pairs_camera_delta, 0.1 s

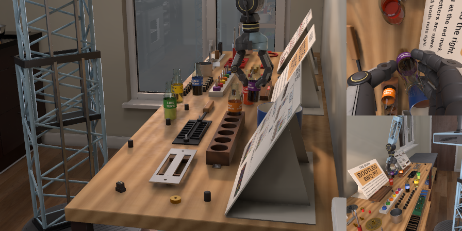R 284 -124 1813, 8 96 28, 97 -1 -25, 39, tips 0 -26 173, 30 22 176, 0 36 178, -30 21 175. Base. Camera 546, -3 -95 -30

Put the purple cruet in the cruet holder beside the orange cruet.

position x=-18 y=-38 z=-46 rotation rx=+0.4 ry=+0.1 rz=-0.2 grip=-15 thumb thumb_x=+0 thumb_y=+14 thumb_z=-4 index index_x=+0 index_y=-4 index_z=-1 middle middle_x=+0 middle_y=-22 middle_z=-5 ring ring_x=+0 ring_y=-3 ring_z=+0 | base forward=+0 left=+0 turn_left=+0.0
